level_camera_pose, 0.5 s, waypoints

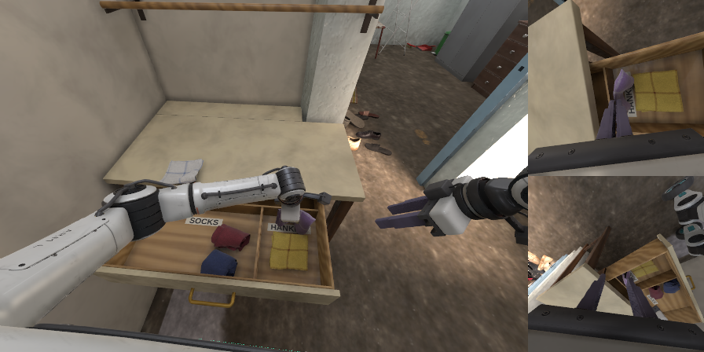R 314 442 253, -27 90 34, -77 1 -64, 50. L 99 583 360, 17 93 32, -9 34 -94, 4. Base. Head 6 49. Camera 1354, 0 75 66, 100 0 0
R578610313473590534423501436050 L525646340517593532491534406004 B500500500 E500500

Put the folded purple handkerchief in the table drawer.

L519663319516595525491527404005
